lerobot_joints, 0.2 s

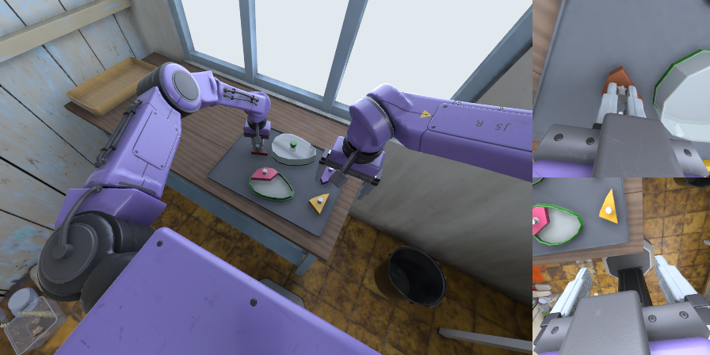R joints 124 17 65 104 95 85 -130, 424 -3 268, 0 0 -100, 0 -100 0, 94. L joints 101 26 26 61 -27 -58 46, 604 332 38, 0 0 -100, 34 -94 0, 16. Torso joints 745. Camera 111 32 707, 47 25 -85, 47 -88 0
{"right_j1.pos": 123.9, "right_j2.pos": 17.1, "right_j3.pos": 65.3, "right_j4.pos": 103.7, "right_j5.pos": 95.3, "right_j6.pos": 84.8, "right_j7.pos": -130.0, "right_grip.pos": 100, "left_j1.pos": 101.5, "left_j2.pos": 25.7, "left_j3.pos": 26.0, "left_j4.pos": 61.1, "left_j5.pos": -26.8, "left_j6.pos": -57.5, "left_j7.pos": 45.7, "left_grip.pos": 17, "t1.pos": 745.4}

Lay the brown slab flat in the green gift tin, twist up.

{"right_j1.pos": 123.9, "right_j2.pos": 17.1, "right_j3.pos": 65.3, "right_j4.pos": 103.8, "right_j5.pos": 95.2, "right_j6.pos": 84.7, "right_j7.pos": -129.9, "right_grip.pos": 100, "left_j1.pos": 104.1, "left_j2.pos": 26.6, "left_j3.pos": 25.7, "left_j4.pos": 64.3, "left_j5.pos": -27.9, "left_j6.pos": -57.7, "left_j7.pos": 49.4, "left_grip.pos": 13, "t1.pos": 745.8}
